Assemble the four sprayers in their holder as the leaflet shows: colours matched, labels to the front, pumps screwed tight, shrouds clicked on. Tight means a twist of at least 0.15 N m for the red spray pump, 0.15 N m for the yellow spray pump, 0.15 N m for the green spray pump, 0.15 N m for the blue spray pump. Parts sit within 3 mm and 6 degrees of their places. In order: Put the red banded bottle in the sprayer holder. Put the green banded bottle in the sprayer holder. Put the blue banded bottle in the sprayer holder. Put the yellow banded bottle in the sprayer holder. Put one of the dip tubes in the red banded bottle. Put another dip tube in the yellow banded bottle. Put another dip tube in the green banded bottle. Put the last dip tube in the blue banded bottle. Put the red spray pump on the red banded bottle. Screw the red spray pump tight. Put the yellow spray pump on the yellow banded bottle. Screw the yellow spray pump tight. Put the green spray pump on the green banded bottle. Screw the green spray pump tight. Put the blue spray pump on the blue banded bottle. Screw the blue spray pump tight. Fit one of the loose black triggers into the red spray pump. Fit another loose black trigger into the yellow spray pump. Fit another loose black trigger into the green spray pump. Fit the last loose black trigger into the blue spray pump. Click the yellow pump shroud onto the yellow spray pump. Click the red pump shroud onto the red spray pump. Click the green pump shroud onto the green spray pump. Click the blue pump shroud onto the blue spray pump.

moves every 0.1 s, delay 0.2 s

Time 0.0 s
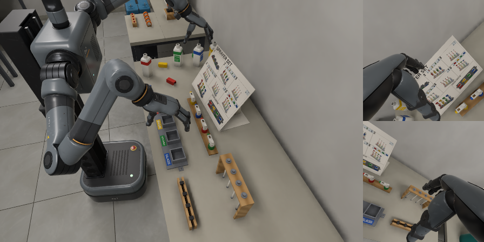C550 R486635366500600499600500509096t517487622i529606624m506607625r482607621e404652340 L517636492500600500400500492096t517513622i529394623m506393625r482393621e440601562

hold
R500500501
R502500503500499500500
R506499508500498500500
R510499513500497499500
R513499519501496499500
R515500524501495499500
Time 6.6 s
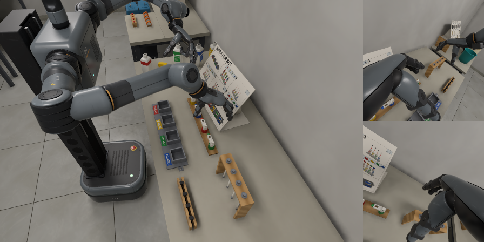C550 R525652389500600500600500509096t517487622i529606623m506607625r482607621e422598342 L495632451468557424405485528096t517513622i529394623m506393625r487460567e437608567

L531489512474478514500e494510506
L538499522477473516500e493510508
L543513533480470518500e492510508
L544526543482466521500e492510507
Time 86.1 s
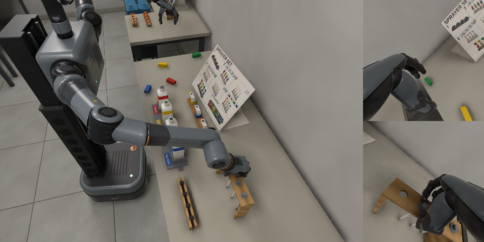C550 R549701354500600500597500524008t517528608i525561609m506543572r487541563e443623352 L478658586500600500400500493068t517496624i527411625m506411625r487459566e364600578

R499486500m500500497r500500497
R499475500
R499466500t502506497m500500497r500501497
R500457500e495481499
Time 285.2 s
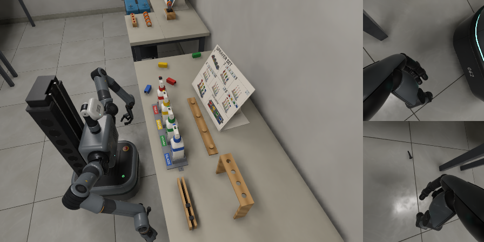C550 R445853335454587518575549456028t514518622i527582627m506544572r487540563e380742346 L370875567428554457439421504028t517476623i526431624m506431624r487460567e347753576

Rt501491498i501506498m500500501
Rt500496499
hold
R501501500t500503501i500497501
R507506500499503497500t500509502i499492501
R514511499498506493500t500511501i499489500
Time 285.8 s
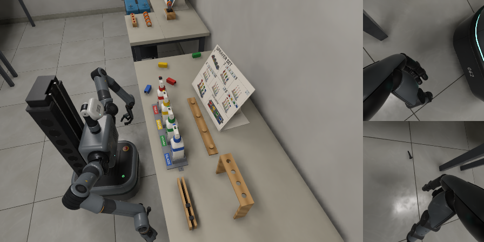C550 R445853335454587518575549456070t517488622i529603624m506544575r487540566e380742346 L370875567428554457439421504028t517476623i526431624m506431624r487460567e347753576

R521516498498508490500t500511501i499490500
R526520497498510489500t500511500
R528522498498511488500t500511500i500495499
R528523498498512487500t500511500i499491500
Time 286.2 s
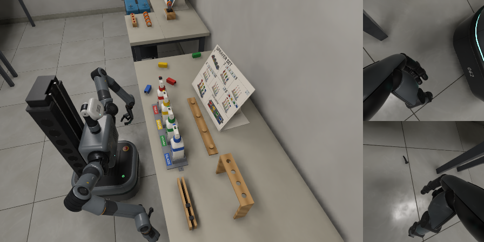C550 R452858334463591520575542449052t517499624i528591626m506544575r487540566e382745344 L370875567428554457439421504028t517476623i526431624m506431624r487460567e347753576

R528524498499512487500t500509500i499491500
R528526499500512487500t500503500i500497500
R528526499501512487500t500502500i500497500
R528527498501512487500
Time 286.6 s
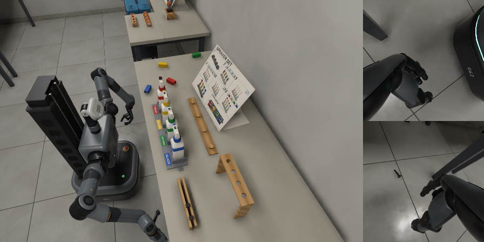C550 R465868334483596522571527435036t517511624i527582626m506544575r487540566e385756338 L370875567428554457439421504028t517476623i526431624m506431624r487460567e347753576

R529528498501512487500t500501500i500497500
R529529499502512487500i500497499
R529529499503512487500t500505500i500493499m500500498r500500498
R529530498503512487500t499500500i500498500m500499500r500500501
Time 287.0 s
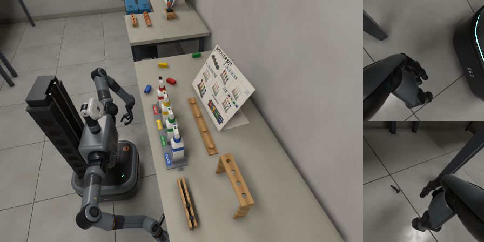C550 R478880333506597525563516424033t517513624i527580626m506544575r487540566e388775333 L370875567428554457439421504028t517476623i526431624m506431624r487460567e347753576

R529532498503512487500t499500500i500502500m500500501r500500501
R529533499504512487500m500500501
R528532500505511488500t500499500
R525529500505510489500e509547519
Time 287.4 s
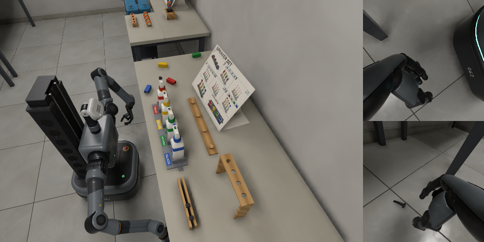C550 R492893333528592527550510414029t517514624i526576625m506543574r487540567e390798334 L370875567428554457439421504028t517476623i526431624m506431624r487460567e347753576

R520524499504508491500
R515519500503506493500
R512515500502505494500
R510512500502504496500
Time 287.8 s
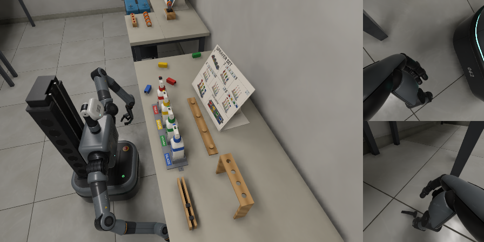C550 R503905333546584529539510409031t517514624i526579625m506544575r487540567e394818341 L370875567428554457439421504028t517476623i526431624m506431624r487460567e346753576

R506507500
R502502500500501499500
hold
hold
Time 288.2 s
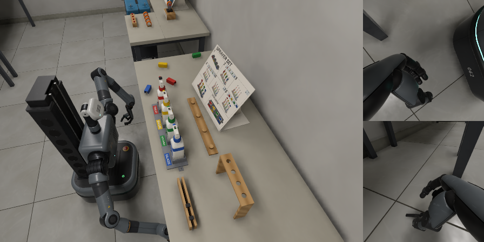C550 R508910333552580529535511407031t517514624i526579625m506544575r487540567e396826347 L370875567428554457439421504028t517476623i526431624m506431624r487460567e346753576

R500506500500501501500t500504500i500497500
R500512500t500505500i499495500
R500518499500501501500t500501500i500499500
R500521499500502501500t501505499i500496499m500500499r500500499
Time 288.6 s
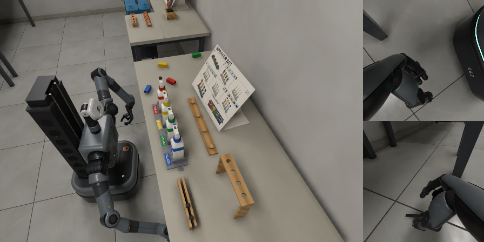C550 R508911333552580528534511407031t517514624i526578625m506544575r487540567e397827348 L370875567428554457439421504028t517476623i526431624m506431624r487460567e346753576

R500520500t500502500i500498500m500500501
R499515500t500503499i500497500m500500499
R500507501t500506499i499494499m500500498r500500498
Rt500499500i500500501m500500501r500500501
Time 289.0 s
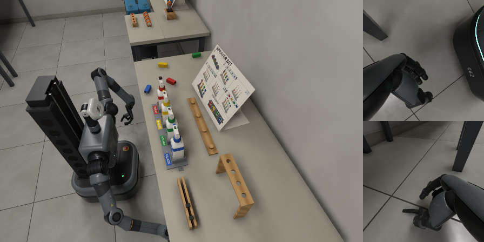C550 R508920332552581527532511406023t517519623i526574624m506544574r487540566e399833354 L370875567428554457439421504028t517476623i526431624m506431624r487460567e346753576

Rm500500501r500500501
R500500499t500497501i500503501
Ri500501500
R500500500
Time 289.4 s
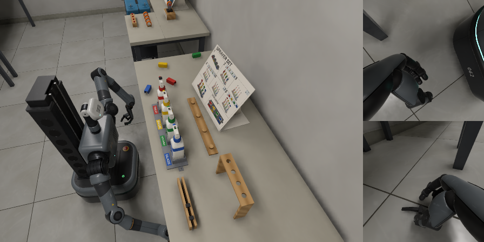C550 R508922333552581527532511406022t517520623i526573625m506544575r487540566e400834355 L370875567428554457439421504028t517476623i526431624m506431624r487460567e346753576

R500502501
R499505501
R500505501
R500503500
